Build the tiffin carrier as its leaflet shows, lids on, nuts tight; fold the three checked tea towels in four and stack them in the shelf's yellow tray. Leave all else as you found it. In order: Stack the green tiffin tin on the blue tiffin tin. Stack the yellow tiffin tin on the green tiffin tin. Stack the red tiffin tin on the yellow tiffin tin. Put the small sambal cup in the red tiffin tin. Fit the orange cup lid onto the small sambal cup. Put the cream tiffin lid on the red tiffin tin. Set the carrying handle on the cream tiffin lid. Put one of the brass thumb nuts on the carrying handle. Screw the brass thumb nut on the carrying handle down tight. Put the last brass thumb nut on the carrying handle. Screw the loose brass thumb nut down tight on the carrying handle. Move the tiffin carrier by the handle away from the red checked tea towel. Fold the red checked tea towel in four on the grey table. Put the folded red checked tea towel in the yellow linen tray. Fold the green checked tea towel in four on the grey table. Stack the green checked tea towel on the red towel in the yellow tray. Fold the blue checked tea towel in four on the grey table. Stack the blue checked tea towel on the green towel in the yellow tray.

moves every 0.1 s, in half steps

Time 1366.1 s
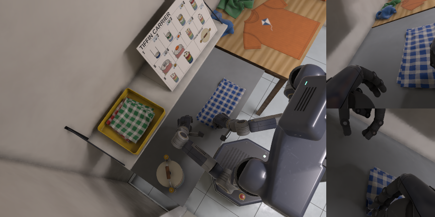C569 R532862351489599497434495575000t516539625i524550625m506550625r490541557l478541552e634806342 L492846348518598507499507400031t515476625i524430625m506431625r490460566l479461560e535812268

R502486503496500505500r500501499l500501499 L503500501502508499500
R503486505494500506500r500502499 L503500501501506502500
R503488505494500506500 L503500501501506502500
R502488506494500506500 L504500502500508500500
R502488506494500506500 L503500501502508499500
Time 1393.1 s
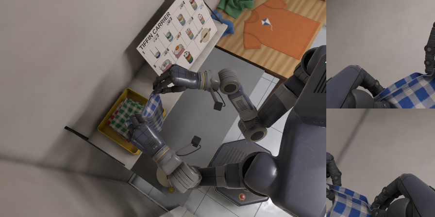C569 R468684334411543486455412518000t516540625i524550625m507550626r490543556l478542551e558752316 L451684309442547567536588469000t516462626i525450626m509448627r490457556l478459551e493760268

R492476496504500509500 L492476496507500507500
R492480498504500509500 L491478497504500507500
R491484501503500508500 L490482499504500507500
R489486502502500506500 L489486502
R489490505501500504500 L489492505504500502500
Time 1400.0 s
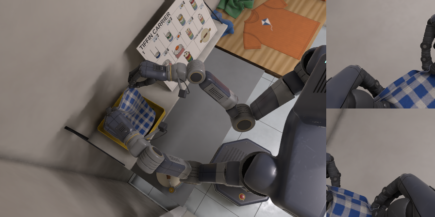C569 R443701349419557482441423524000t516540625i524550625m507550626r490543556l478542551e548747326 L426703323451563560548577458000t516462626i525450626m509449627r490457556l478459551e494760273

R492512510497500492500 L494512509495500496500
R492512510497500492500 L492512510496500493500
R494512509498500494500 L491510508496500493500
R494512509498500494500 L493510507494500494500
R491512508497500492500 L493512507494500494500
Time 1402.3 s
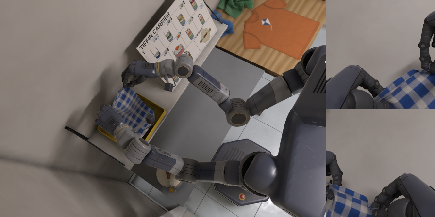C569 R434711354430568477429436529000t516540625i524551625m507550626r490543556l478542551e542742331 L417712329460576552558564450000t516462626i525450626m509449627r490457556l478459551e490756275

R492496510 L492496510
R491496511499500498500 L491496511497500499500
R492496510499500498500 L491496508496500498500
R492496510499502498500 L491496508
R492498510499502498500 L492496510499500498500
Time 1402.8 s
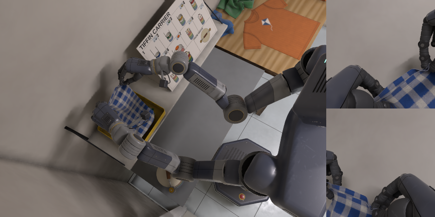C569 R430710357432569477427438530000t516540625i524551625m507550626r490543556l478542551e540738333 L414712331462578550559562449000t516462626i525450626m509449627r490457556l478459551e488753276

R492496510499500498500 L492496510499500498500
R492496510501500497500 L492494510499500498500
R492496510501500497500 L491496508
R492496510499500498500 L491496508499500498500
R491496508499500498500 L491496508
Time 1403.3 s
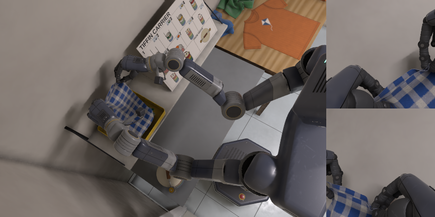C569 R427710359433571477426440530000t516540625i524551625m507550626r490543556l478542551e538735335 L410711334463579549560560448000t516462626i525450626m509449627r490457556l478459551e486750277

R491496508499500498500 L491494508497500499500
R494496509499500498500 L493496507
R497496507 L496496505499500498500
R501498504 L499498503
hold
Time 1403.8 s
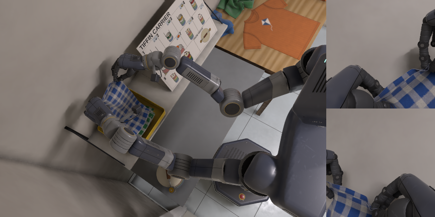C569 R425709361434571476425441531000t516540625i524551625m507550626r490543556l478542551e536732337 L408711335464580548561559447000t516462626i525450626m509449627r490457556l478459551e484747278

hold
hold
hold
hold
hold
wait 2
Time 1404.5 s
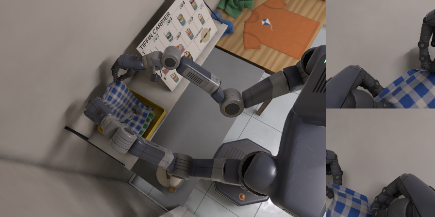C569 R425709361434571476425441531000t516540625i524551625m507550626r490543556l478542551e536732337 L408711335464580548561559447000t516462626i525450626m509449627r490457556l478459551e484747278

R507496500 L507494500501500502500
R511492498501500502500e500494493 L509492496
R513488494502500503500 L513488494502500503500
R514486493501500504500 L514486493503500505500
R517486493502500506500 L516484492503500505500
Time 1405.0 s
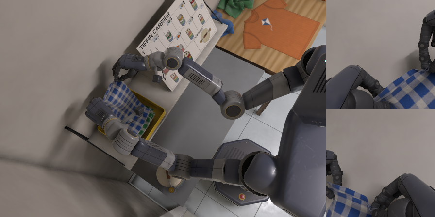C569 R426708360433570477426439530000t516540625i524551625m507550626r490543556l478542551e537732335 L409709334462578549560561448000t516462626i525450626m509449627r490457556l478459551e485748278

R517482493503500508500 L516482492503500505500
R518480491503500508500 L518480491506500506500
R522478490503500508500 L521478488506500506500
R524476489503500508500 L523476487504500507500
R524476486504500509500 L524474486505500508500
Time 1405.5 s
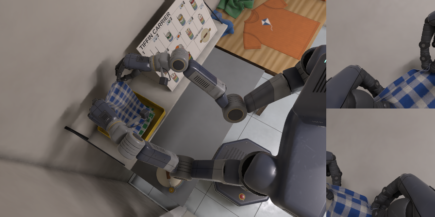C569 R431702356427565479432433528000t516540625i524551625m507550626r490543556l478542551e539735333 L414703331458573553556567452000t516462626i525450626m509449627r490457556l478459551e486750277

R524474486504500509500 L524474486508500509500
R526474488504500509500 L524474486507500507500
R524474486504500509500 L524474486505500508500
R524474486504500509500 L524474486505502508500
R526474488504500509500 L524476486507502507500
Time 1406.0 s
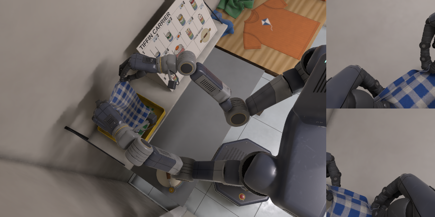C569 R436695353422559481438426526000t516540625i524551625m507550626r490543556l478542551e541738329 L419696327453566558550575456000t516462626i524450626m509449627r490457556l478459551e487752276

R524476486504500509500 L523476485507500507500
R524478486504500509500 L523478485507500507500
R526480488504500509500 L526478485505500508500
R526480488504500509500 L526480485504500507500
R526480488503500508500 L524480486506500506500
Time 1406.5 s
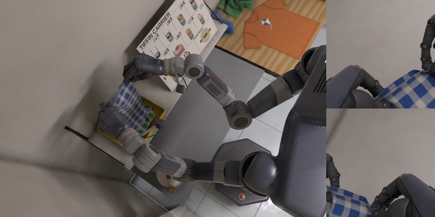C569 R442689349417553483445420523000t516540625i524550625m507550626r490543556l478542551e543741327 L425691323448559562545580461000t516462626i524450626m509449627r490457556l478459551e488753275

R526482488503500508500 L524480486506500506500
R526482488503500508500 L524480486504500507500
R524480486503500508500e507504488 L524482486504500507500
R526480488503500508500e507504488 L524482486507500507500
R526482488503500508500e507506493 L526480485507500507500
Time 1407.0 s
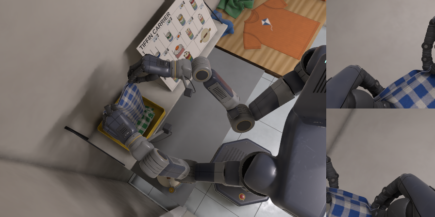C569 R447684345413547485451416521000t516540625i524550625m507550626r490543556l478542551e546743324 L430686319445552565540585466000t516462626i524450626m509449627r490457556l478459551e489755274

R524482486503500508500e507506496 L524482486504500507500
R526484488504500507500e507506493 L524484486503500505500
R526486488504500507500 L524486486503500505500
R524488489502500506500 L523486487503500505500
R524490489501500504500 L523490487503500505500
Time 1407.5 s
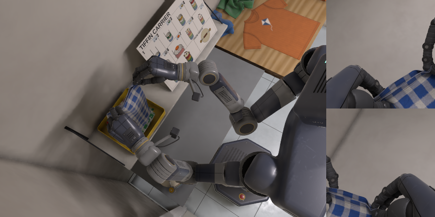C569 R453680341410542486456412518000t516540625i524550625m507550626r490543556l478542551e548745322 L436682315442547566536588469000t516462626i524450626m509449627r490457556l478459551e489756273

R524492489502500503500 L524492489
R521494488 L521494488501502502500
R521496488501500502500 L521496488503502501500
R521498488 L521496488
R521496491499500503500 L521496488501500502500
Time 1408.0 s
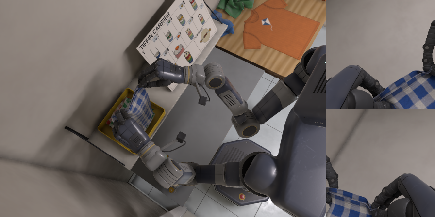C569 R457679338410541486457411517000t516540625i524550625m507550626r490543556l478542551e550747320 L441681312442545568535589471000t516462626i524450626m509449627r490457556l478459551e490757272

R521496491 L519498490
L514498496
hold
R504500502
hold
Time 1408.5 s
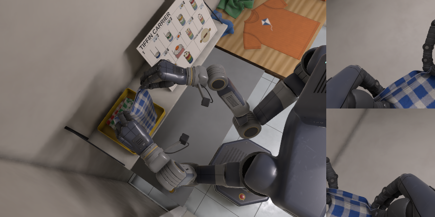C569 R459679337409540486458411518000t516540625i524550625m507550626r490543556l478542551e552747319 L442681311442545568534589471000t516462626i524450626m509449627r490457556l478459551e490757271

hold
R512498497 L511498495
R519496490501500502500 L519498490501500502500
R521496488 L521498488
R521498491 L519498490
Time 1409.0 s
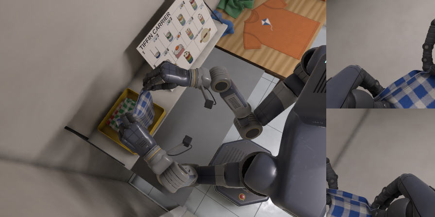C569 R462679335409540486458411517000t516540625i524550625m507550626r490543556l478542551e553748318 L445681309441544568534590471000t516462626i524450626m509449627r490457556l478459551e491758271

R519502492 L518500491
R517502493 L516502492
R514504493 L514502493
R513506494 L513504494499500498500
R512506497499500498500 L514506496
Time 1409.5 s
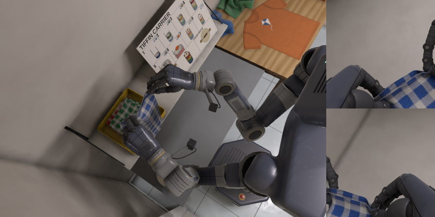C569 R465680332409540486458411517000t516540625i524550625m507550626r490543556l478542551e555750317 L448682307441545568534589471000t516462626i524450626m509449627r490457556l478459551e492759269

R512508497 L512508497499500498500
R511510498501500497500 L509508496
R511510498499500496500 L509508496497500499500
R509508499 L509510496496500498500
R509510499499500498500 L508510497
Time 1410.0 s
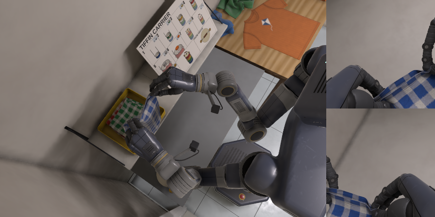C569 R466683331410542486456412518000t516540625i524550625m507550626r490543556l478542551e557752316 L450685306442547567536588469000t516462626i524450626m509449627r490457556l478459551e493760268

R509510499498500497500 L508510497498500497500
R507510500 L507510500
R506510498498500497500 L507510500498500497500
R506510498499500496500 L507510500
R507510500499500496500e506500491 L506508498496500498500
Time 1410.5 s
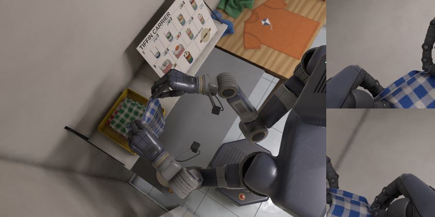C569 R467687331412545485453414519000t516540625i524550625m507550626r490543556l478542551e559753316 L450689305443550566539586468000t516462626i524450626m509449627r490457556l478459551e495762268

R507510500 L506510498
R506510501498500497500 L504510499498500497500
R506512501 L504510499498500497500
R506510501499502496500 L506510501496502498500
R506510501499502496500 L506510501496502498500
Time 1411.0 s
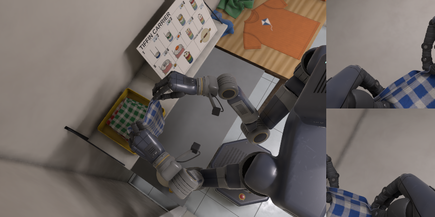C569 R468690331414548485450416521000t516540625i524550625m507550626r490543556l478542551e560753314 L451692305445553564541584465000t516462626i524450626m509449627r490457556l478459551e496763267

R504510499498500497500 L504510499498500497500
R503512501498500497500 L504510499498500497500
R504512502499500496500 L504510502497500495500
R504512502498500494500 L504510502495500496500
R504510502 L503510501496500498500
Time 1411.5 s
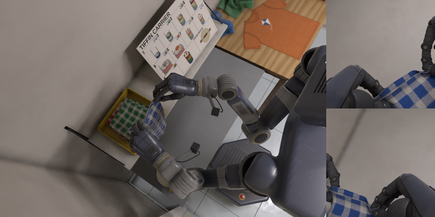C569 R467694331416551484446419522000t516540625i524550625m507550626r490543556l478542551e561754314 L451695305447557563544582462000t516462626i524450626m509449627r490457556l478459551e496763267

R506510501498500497500 L504512499498500497500
R506510501498500497500 L504512499498500497500
R506510501499500496500 L504510499496500498500
R503510501499500496500 L504508502496500498500
R503508501498500497500 L504506502
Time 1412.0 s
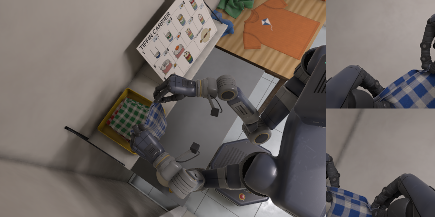C569 R467697331418554483443421523000t516540625i524550625m507550626r490543556l478542551e562755314 L451699305449560561546579460000t516462626i524450626m509449627r490457556l478459551e498764267

L503502501499500498500
hold
R506498501
hold
L506498501
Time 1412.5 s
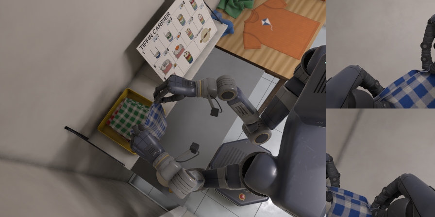C569 R468697330418554483443421524000t516540625i524550625m507550626r490543556l478542551e562755314 L451699305449561561547579460000t516462626i524450626m509449627r490457556l478459551e498764267

hold
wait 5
R502498503 L501498502
R497498507 L496498505
R492500510499500498500 L492498510499500498500
R489500512 L489498512
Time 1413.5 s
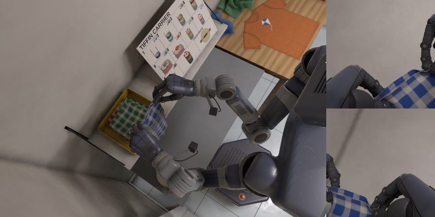C569 R466697331418555482442422524000t516540625i524550625m507550626r490543556l478542551e561754315 L449699306450562561547578459000t516462626i524450626m509449627r490457556l478459551e497764267

R485500514501500497500 L487500513499500498500
R485498514499500496500 L485500514496500498500
R485498517498500497500 L484500515496500498500
R484500515498500497500 L484498515498500497500
R482500517 L481498515
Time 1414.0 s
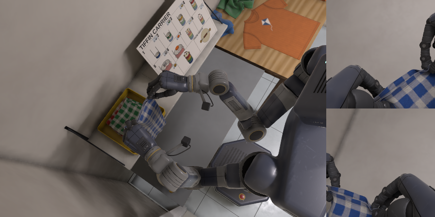C569 R461698335420557482440424525000t516540625i524550625m507550626r490543556l478542551e557751316 L444700310451564559549576458000t516462626i524450626m509449627r490457556l478459551e495762268

R482500517499500498500 L481498515499500498500
R482500517499500496500e485484503 L484500515496500498500
R483500518499500496500 L484500515496500498500
R484500515498500497500 L484498515499500498500
R484500515 L482500517498500497500
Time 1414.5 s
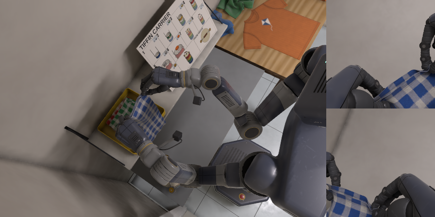C569 R455699340422560481437427525000t516540625i524551625m507550626r490543556l478542551e552748318 L438700314453567558551574456000t516462626i524450626m509449627r490457556l478459551e493760270

R484498515499500498500 L484500515
R484500515499500496500 L484500515499500498500
R487502516 L483500514498500497500
R485502514498500497500 L484502513
R485502514 L487502513497500499500
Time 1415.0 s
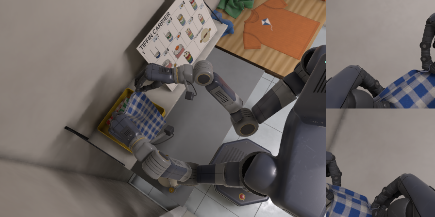C569 R449699344424562480435429526000t516540625i524551625m507550626r490543556l478542551e549744321 L432701318455569557553572454000t516462626i525450626m509449627r490457556l478459551e491757272

R487502513499500498500 L487502513496500498500
R487504513498502497500 L487502513
R488504515 L487504513499500498500
R487504513499500498500 L487504513498500497500
R487504513501500497500 L487504513
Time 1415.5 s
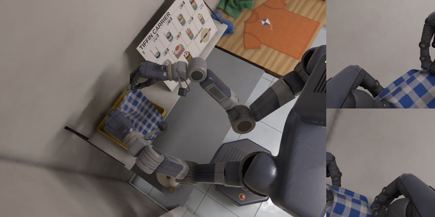C569 R444701347426564479433431528000t516540625i524551625m507550626r490543556l478542551e546742324 L427703322457572555555569452000t516462626i525450626m509449627r490457556l478459551e490756273

R488504515499500496500 L487504513499500498500
R489504512 L489504512497498499500
R489504512499500498500 L489502509496498498500
R491506511498500497500 L489504509498500497500
R491504511498500497500e491486504 L491504511
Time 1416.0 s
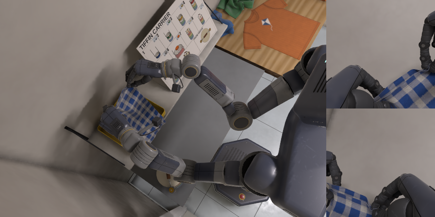C569 R440703350428566478431434528000t516540625i524551625m507550626r490543556l478542551e543740326 L423704325458574553557567451000t516462626i525450626m509449627r490457556l478459551e488754274

R491504511 L491504511499500498500
R492504510501500497500 L491504508496500498500
R492506510499500496500 L491504508496500498500
R492504510498500497500 L492504510498500497500
R492504510498500497500 L492504510
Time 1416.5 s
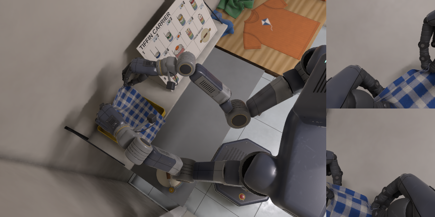C569 R436705353430568478429436529000t516540625i524551625m507550626r490543556l478542551e541737328 L420706327461576551558564450000t516462626i525450626m509449627r490457556l478459551e487752275

R492504510 L491502508499500498500
R494504509499500498500 L493502507496500498500
R494504506498500497500 L494502506
R497502507 L496504505499500498500
R501500504
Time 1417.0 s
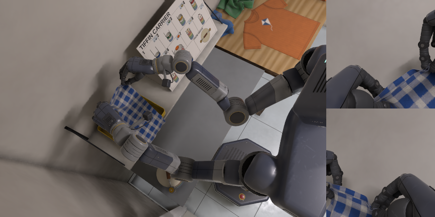C569 R434706355432569476427439530000t516540625i524551625m507550626r490543556l478542551e540736330 L417708329462578550559562449000t516462626i525450626m509449627r490457556l478459551e486751276

hold
hold
hold
hold
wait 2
R502498503 L501498502
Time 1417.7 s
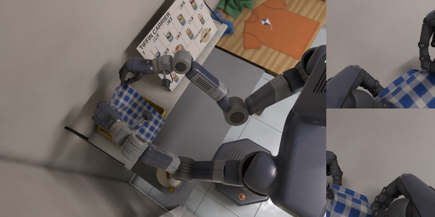C569 R433706355432569476427439530000t516540625i524551625m507550626r490543556l478542551e540736330 L417708329462578550560562449000t516462626i525450626m509449627r490457556l478459551e486751276

R499498506 L498496504
R496498508501500497500 L496496508499500498500
R496498508 L494498509
R496496508 L494496509497500499500
R494498509499502498500 L494496506
